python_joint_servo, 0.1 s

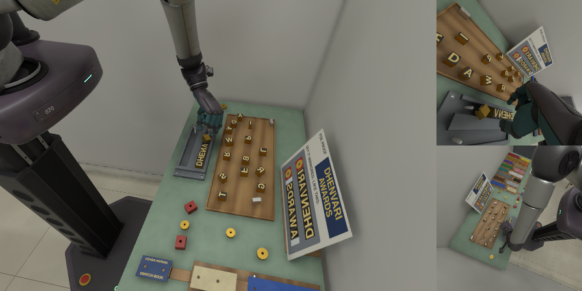R joints -28 73 31 97 93 -71 -54, 392 237 90, -16 -39 -91, 94 -33 -3, 20, tips 15 22 124, 15 72 125, 6 44 74, -10 40 66, -22 39 59. Torso joints 866. Base. Camera 546 -294 610, -14 67 -73, 98 22 1
arm.servo_j([-0.497, 1.268, 0.537, 1.686, 1.622, -1.245, -0.939])
arm.gripper.move(0.020)
arm.move_thumb(0.015, 0.022, 0.124)
arm.move_index(0.015, 0.072, 0.125)
arm.move_middle(0.006, 0.044, 0.074)
arm.move_ring(-0.010, 0.040, 0.066)
arm.move_little(-0.022, 0.039, 0.059)
torso.move(0.866)
base.move(0.000, 0.000, 0.000)

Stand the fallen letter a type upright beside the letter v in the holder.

arm.servo_j([-0.546, 1.381, 0.562, 1.411, 1.856, -1.464, -1.138])
arm.move_index(0.015, 0.071, 0.125)
arm.move_ring(-0.010, 0.040, 0.065)
arm.move_little(-0.021, 0.040, 0.059)
